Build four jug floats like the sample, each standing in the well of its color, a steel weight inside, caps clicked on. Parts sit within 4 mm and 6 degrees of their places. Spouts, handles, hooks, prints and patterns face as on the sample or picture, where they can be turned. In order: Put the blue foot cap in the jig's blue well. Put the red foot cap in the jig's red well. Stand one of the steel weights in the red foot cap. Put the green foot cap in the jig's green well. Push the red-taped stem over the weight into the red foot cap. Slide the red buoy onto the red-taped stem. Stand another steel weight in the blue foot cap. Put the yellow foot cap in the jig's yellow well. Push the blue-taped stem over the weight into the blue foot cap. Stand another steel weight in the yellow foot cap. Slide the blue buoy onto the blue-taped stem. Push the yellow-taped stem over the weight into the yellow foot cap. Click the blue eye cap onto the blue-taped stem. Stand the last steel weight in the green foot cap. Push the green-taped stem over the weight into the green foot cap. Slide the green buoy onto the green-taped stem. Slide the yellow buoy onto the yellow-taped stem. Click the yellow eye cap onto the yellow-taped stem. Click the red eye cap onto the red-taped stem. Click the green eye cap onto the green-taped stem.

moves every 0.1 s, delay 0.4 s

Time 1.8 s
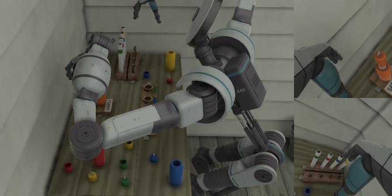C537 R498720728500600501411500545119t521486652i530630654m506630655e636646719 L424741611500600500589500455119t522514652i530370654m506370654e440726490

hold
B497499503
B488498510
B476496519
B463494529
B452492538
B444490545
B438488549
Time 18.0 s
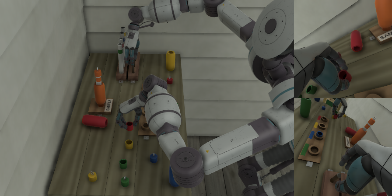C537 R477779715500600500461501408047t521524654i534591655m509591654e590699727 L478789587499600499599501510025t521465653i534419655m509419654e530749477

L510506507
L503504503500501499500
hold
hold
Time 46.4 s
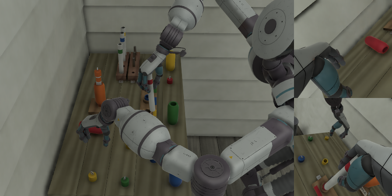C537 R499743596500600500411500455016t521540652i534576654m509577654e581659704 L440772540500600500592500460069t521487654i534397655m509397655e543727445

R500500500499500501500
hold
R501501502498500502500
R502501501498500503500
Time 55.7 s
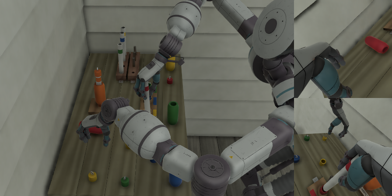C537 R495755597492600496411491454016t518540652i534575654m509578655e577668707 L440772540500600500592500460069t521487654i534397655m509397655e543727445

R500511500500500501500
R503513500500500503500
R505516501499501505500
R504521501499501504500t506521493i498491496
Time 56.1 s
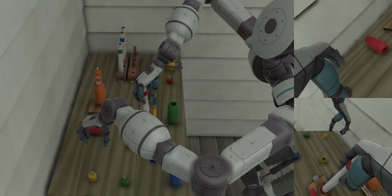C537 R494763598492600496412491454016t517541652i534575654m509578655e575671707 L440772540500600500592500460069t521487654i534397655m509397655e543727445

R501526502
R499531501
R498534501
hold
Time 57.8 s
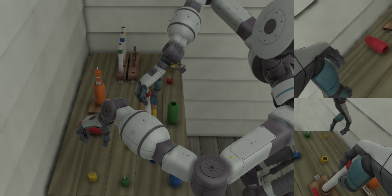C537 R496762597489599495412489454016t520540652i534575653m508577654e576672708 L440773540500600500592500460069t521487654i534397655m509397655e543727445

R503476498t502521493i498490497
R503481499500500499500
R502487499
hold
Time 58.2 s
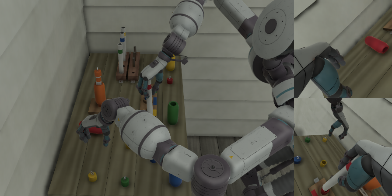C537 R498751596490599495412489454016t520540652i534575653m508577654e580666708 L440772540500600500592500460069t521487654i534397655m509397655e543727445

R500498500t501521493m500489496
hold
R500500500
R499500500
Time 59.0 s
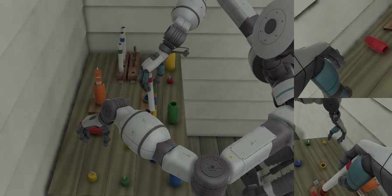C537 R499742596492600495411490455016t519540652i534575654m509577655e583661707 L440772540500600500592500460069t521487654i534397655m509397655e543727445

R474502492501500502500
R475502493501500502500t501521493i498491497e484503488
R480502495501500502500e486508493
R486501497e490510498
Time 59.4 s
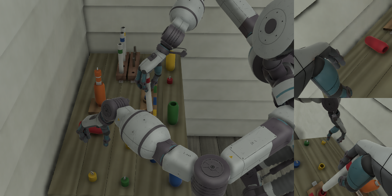C537 R495742595491600496412490454016t519540652i534575654m509577655e581661705 L440772540500600500592500460069t521487654i534397655m509397655e543727445

R493500498
hold
hold
hold
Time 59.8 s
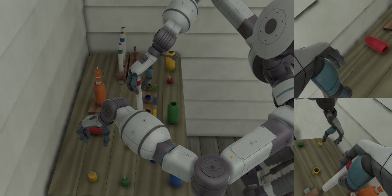C537 R485743592489599498412489454016t518540652i534575654m509577655e574662700 L440772540500600500592500460069t521487654i534397655m509397655e543727445

R497501499501500499500e496504499
R494503496502500497500e490507495
R490507493504500494500e482510489
R486509490505500492500e476513484
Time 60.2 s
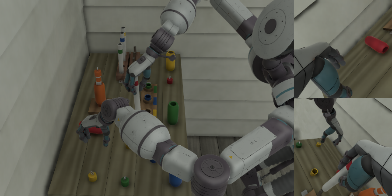C537 R483743592488599498412489454016t518540652i534575654m509577655e573663699 L440772540500600500592500460069t521487654i534397655m509397655e543727445

R483511489507500491500e471517479
R482511488507500490500e470519476
R484510488507500491500e471522477
R486509489506499492500e470537483
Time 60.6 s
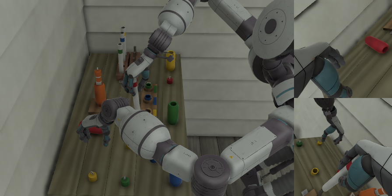C537 R481745590493600501411494454016t518540652i534575654m509577655e569665697 L440772540500600500592500460069t521487654i534397655m509397655e543727445

R490506490505499494500e470556491
R492505495503500496500e474570498
R494503500502500498500e483557500
R497502503501500499500e493530501
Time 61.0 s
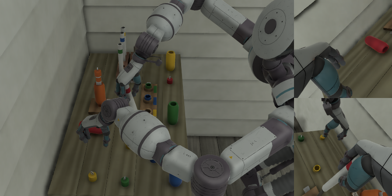C537 R475749586507599510412511454016t518540652i534575654m509577655e557673689 L440773540500600500592500460069t521487654i534397655m509397655e543727445

hold
hold
R501499499500500500500
R502501500
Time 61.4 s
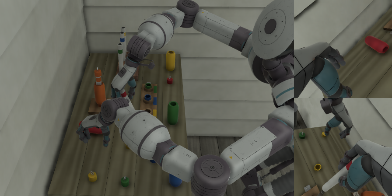C537 R471752584514598515413519455016t518540652i534575654m509577655e546697687 L440773540500600500592500460069t521487654i534397655m509397655e543727445

R504504500
R506505501
R506505501
R505505502
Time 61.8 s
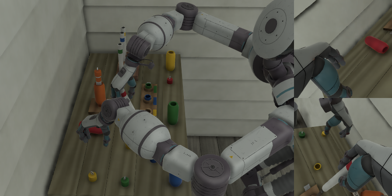C537 R472751584514598515413519455016t518540652i534575654m509577655e546699687 L440772540500600500592500460069t521487654i534397655m509397655e543727445

R504506503
R504507503
R504506503
R503505502
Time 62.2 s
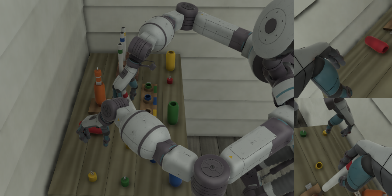C537 R474753585514598515413519455016t518540652i534575654m509577655e547700688 L440772540500600500592500460069t521487654i534397655m509397655e543727445

R502504502t501521494
R502503501
R501501500
hold
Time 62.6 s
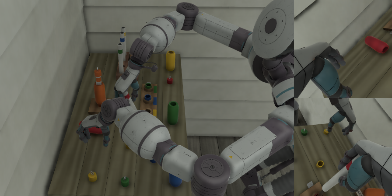C537 R475756586514598515413519455016t518540652i534575654m509577655e547700690 L440772540500600500592500460069t521487654i534397655m509397655e543727445

hold
R502499501
R505498503499500501500
R508498505498500502500e506504510
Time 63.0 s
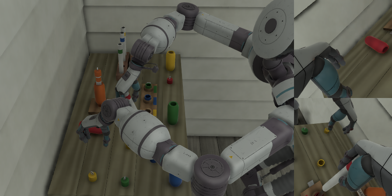C537 R476757586514598515413520455016t517540652i534574654m509578655e548701690 L440772540500600500592500460069t521487654i534397655m509397655e543727445

R511497507498500504500e509506515
R514497509497500505500e513504519
R515497510496500506500e516503522
R517498511496500506500
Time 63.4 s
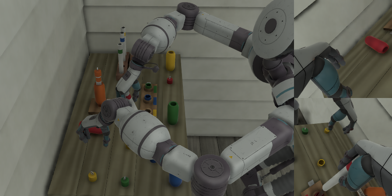C537 R477757586514598515413519455016t517540652i534574654m509578655e549701691 L440772540500600500592500460069t521487654i534397655m509397655e543727445

R518499512495500507500
R519501512495500508500
R519504512495500508500
R517506510495500507500
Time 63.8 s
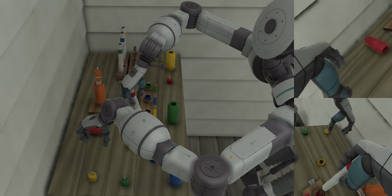C537 R482756589507599511412511454016t517540652i534574654m509578655e554702699 L440772540500600500592500460069t521487654i534397655m509397655e543727445

R515507509495500506500t504522493i498492498e519514520
R512509508496500505500e517514518
R510509507497500505500e514511513
R507508505498500504500e511505510
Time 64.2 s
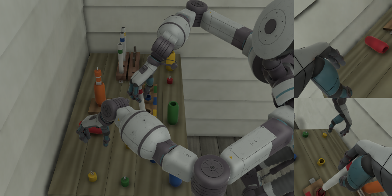C537 R489756593495600504412498453016t517540652i534574653m509578655e563705709 L440772540500600500592500460069t521487654i534397655m509397655e543727445

R505506503498500503500e508499506
R503505501e504499503
hold
hold
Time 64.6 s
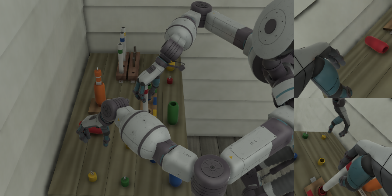C537 R494759597486599499412487454016t517540652i534575654m509578655e570710716 L440772540500600500592500460069t521487654i534397655m509397655e543727445

hold
hold
hold
hold
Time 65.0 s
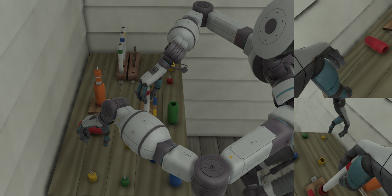C537 R496761597484599497413484454016t517540652i534575654m509578655e573710718 L440772540500600500592500460069t521487654i534397655m509397655e543727445

hold
R499503500
R498507501499500499500
R499510501
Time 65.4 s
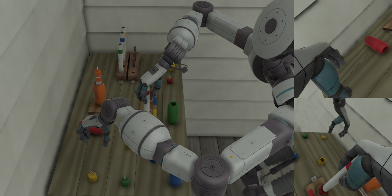C537 R496761597484599497413484454016t517540652i534575654m509578655e573710718 L440772540500600500592500460069t521487654i534397655m509397655e543727445

R499511501
R500512500
R500513500e500500500
R500514500e500497500
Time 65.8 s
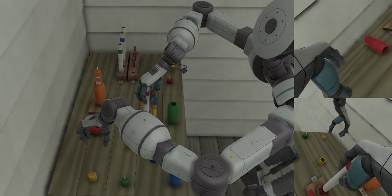C537 R495762597484599497412485454016t517540652i534575654m509578655e573711718 L440772540500600500592500460069t521487654i534397655m509397655e543727445

R500513500e500496500
R501512500
R500508499
R500508500
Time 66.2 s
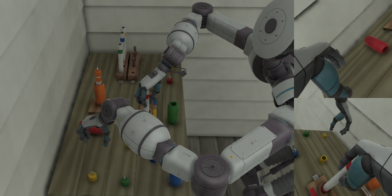C537 R495767597485599496412485454016t517540652i534575654m509578655e573712718 L440772540500600500592500460069t521487654i534397655m509397655e543727445

R500510500
hold
hold
Rt507521493i498491496m499487494
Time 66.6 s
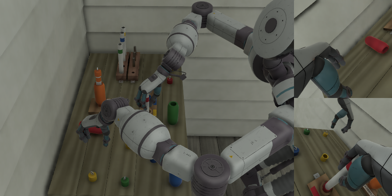C537 R495771597484599496413484454016t517540652i534575654m509578655e572711718 L440772540500600500592500460069t521487654i534397655m509397655e543727445

hold
hold
R499512501501500497500
R498515501502500495500
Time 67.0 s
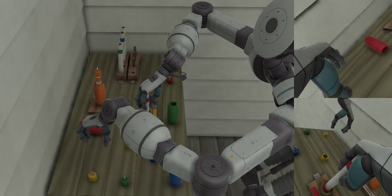C537 R495772597484599496413484454016t517541652i534575654m509578655e572711718 L440772540500600500592500460069t521487654i534397655m509397655e543727445

R497520501503500492500
R497525501503500490500
R497528501503500490500
R497530502502500492500
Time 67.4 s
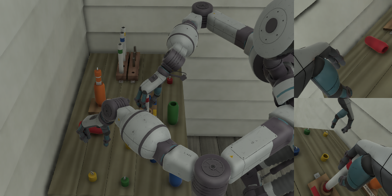C537 R495772597485599496413485454015t518541652i534575653m508578654e572711718 L440772540500600500592500460069t521487654i534397655m509397655e543727445

R498530502502500494500
hold
hold
hold
